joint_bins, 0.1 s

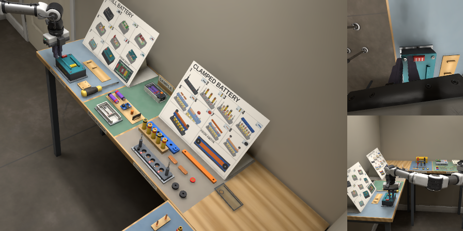R joints -54 99 89 91 -99 -91 44, 783 76 73, 0 0 -100, 99 15 0, 13. Torso joints 567. Base. Camera 144 -1223 1111, 56 46 -69, 74 -65 17

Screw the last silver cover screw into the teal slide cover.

128 129 130 128 127 130 89 29 129 128 128 128
